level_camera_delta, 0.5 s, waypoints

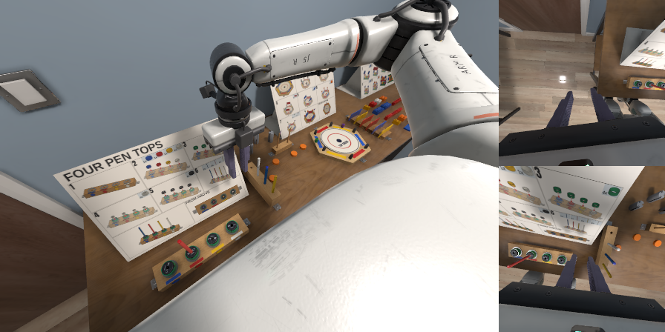R -31 368 289, 0 100 -1, 81 1 59, 28. L -490 258 -85, 0 100 0, 70 0 72, 44. Base. Head -34 51. Camera 566, 0 77 63, 100 0 0

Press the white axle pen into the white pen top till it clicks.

R563513583501502500500 L500500500500500500500 B500500500 E500500
